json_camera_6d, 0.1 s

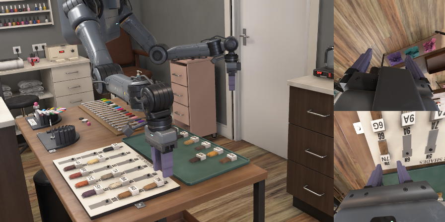R -11 161 1029, 7 95 30, -50 -23 83, 41. L 325 -128 1857, 7 95 30, -14 31 -94, 94. Base. Camera 511, -7 -95 -30
{"right": {"position": [-0.011, 0.161, 1.029], "rotation": [-0.861, 0.206, -0.464, -0.503, -0.226, 0.834], "gripper": 0.041}, "left": {"position": [0.325, -0.128, 1.857], "rotation": [0.988, -0.022, -0.152, -0.138, 0.306, -0.942], "gripper": 0.094}, "base": [0.000, 0.000, 0.000]}

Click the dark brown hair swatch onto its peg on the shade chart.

{"right": {"position": [0.015, 0.146, 1.061], "rotation": [-0.853, 0.210, -0.479, -0.518, -0.222, 0.826], "gripper": 0.041}, "left": {"position": [0.325, -0.128, 1.857], "rotation": [0.988, -0.023, -0.152, -0.138, 0.306, -0.942], "gripper": 0.094}, "base": [0.000, 0.000, 0.000]}
